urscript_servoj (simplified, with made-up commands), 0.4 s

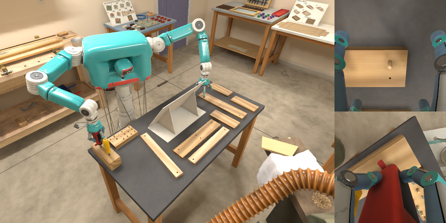R joints 80 56 -88 95 -89 71 110, 482 -247 150, 1 1 -100, -58 82 0, 36, tips 0 -23 122, 24 0 122, 0 26 122, -25 0 122. L joints 22 111 -77 111 -86 33 -104, 200 596 67, 0 1 -100, -36 -93 -1, 126, tips 0 72 123, 73 0 123, 0 -72 123, -72 0 123. Torso joints 494. Base. Camera 1374 -197 1033, -70 29 -65, 38 93 1
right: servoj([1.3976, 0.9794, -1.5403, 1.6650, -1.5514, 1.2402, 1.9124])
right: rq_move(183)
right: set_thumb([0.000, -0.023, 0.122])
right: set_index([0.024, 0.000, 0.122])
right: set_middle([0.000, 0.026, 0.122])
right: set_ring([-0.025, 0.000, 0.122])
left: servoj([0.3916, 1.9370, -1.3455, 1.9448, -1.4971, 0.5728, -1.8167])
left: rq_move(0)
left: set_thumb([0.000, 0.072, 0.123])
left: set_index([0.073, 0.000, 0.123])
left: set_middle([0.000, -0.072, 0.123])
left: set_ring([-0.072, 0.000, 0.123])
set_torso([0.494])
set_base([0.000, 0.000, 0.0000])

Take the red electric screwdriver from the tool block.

right: servoj([1.4469, 1.0118, -1.5112, 1.6919, -1.5040, 1.2998, 1.9107])
right: rq_move(213)
right: set_thumb([0.000, 0.009, 0.100])
right: set_index([-0.019, 0.000, 0.086])
right: set_middle([0.000, -0.019, 0.085])
right: set_ring([0.019, 0.000, 0.086])
left: servoj([0.3911, 1.9378, -1.3462, 1.9453, -1.4964, 0.5712, -1.8177])
left: set_thumb([0.000, 0.072, 0.124])
left: set_index([0.073, 0.000, 0.124])
left: set_ring([-0.072, 0.000, 0.124])
set_base([0.000, 0.000, 0.0001])
